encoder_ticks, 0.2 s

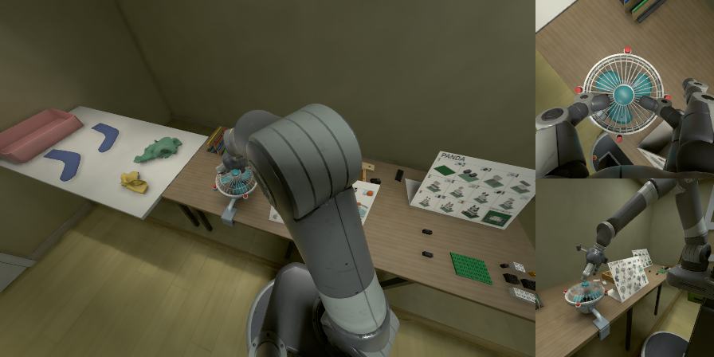R joints -68 28 -21 105 14 27 69, 478 499 225, 30 33 -90, 74 -68 0, 46, tips 0 -35 160, 30 101 174, 0 34 165, -30 102 173. Torso joints 808. Base. Camera 11 182 850, 58 20 -79, 32 -95 0
1279,2362,1807,3246,2210,2356,2835,46,0,-35,160,30,101,174,0,34,165,-30,102,173,808,0,0,2048

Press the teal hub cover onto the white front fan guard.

1239,2296,1770,3284,2164,2391,2855,69,0,-46,174,30,120,161,0,46,177,-30,120,161,808,0,0,2048
